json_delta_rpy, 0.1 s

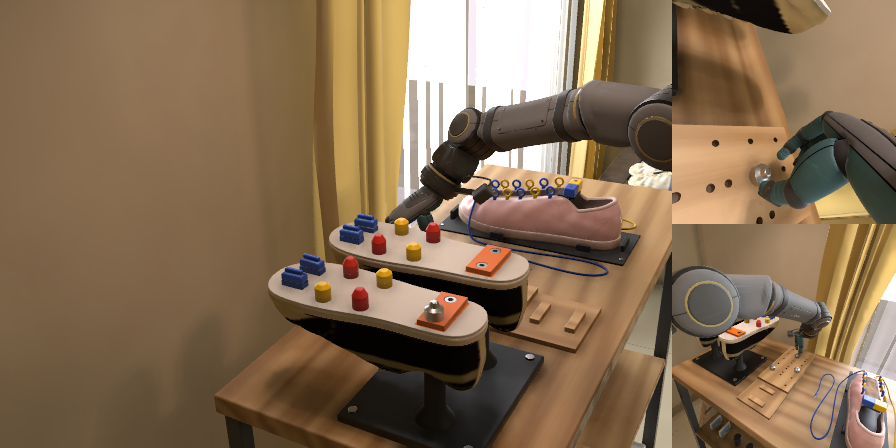R 670 -78 50, 0 0 -100, 78 63 0, 17, tips 12 19 104, 13 60 105, 6 37 62. Base. Camera 169 875 612, 50 -76 -42, -85 -53 -6

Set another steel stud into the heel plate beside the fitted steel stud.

{"arm": {"position": {"x": -0.1, "y": -0.1, "z": -4.5}}}
